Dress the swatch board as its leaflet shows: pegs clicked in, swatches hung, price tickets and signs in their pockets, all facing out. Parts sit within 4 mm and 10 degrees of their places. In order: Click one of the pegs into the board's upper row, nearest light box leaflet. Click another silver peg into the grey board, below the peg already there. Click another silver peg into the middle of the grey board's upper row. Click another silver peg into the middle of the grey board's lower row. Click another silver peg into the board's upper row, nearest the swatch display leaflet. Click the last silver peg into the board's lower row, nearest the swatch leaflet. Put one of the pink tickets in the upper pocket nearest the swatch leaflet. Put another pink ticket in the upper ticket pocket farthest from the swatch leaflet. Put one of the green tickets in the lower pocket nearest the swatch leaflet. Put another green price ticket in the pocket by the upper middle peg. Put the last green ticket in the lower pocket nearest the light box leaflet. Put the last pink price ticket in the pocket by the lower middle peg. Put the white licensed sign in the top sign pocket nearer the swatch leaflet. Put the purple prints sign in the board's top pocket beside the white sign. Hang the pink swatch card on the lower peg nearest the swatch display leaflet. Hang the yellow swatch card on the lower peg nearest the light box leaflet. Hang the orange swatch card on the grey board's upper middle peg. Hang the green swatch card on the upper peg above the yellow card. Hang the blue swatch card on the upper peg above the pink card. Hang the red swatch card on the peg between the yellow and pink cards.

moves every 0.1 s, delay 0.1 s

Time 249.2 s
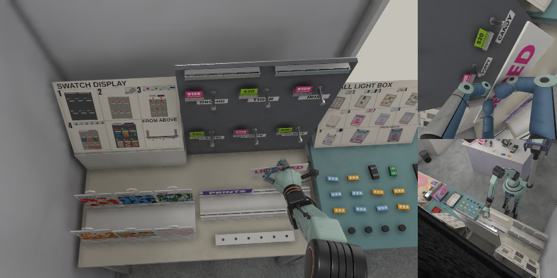C566 R558784360490551586493586449021t500515630i517511609m484511608e557680259

R478450505
R478451505500500499500
R477451505500500499500
R478452505
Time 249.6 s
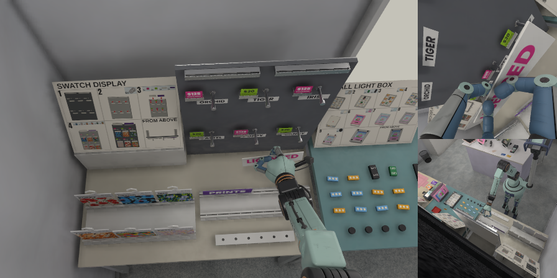C566 R548762362492551585495585448021t500515630i517511609m484511608e551670246

R477451506
R477452506500501500500
R477452506500501501500
R476451507
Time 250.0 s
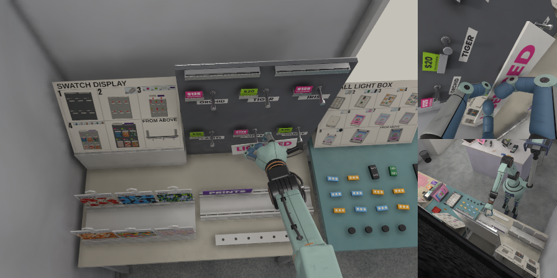C566 R538741364492552585494585448021t500515630i517511609m484511608e547664236

R475452508500500502500
R476454508500500502500
R476454509501500502500
R475453510501500503500
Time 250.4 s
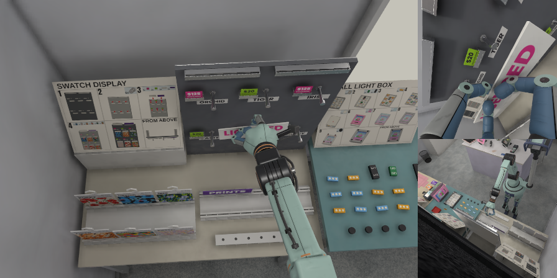C566 R528719368491551586492585448021t500515630i517511609m484511608e545662232

R475453512501500503500
R476454514501500504500
R477456518501500504500
R476458522502500504500
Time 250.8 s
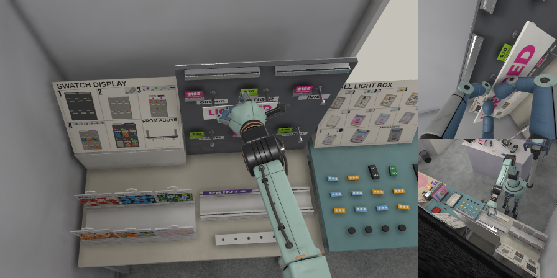C566 R517699374489550586487585449021t500515630i517511609m484511608e543664235

R477462528504500504500
R480469533505500504500
R486481535506500503500
R492492533506500502500
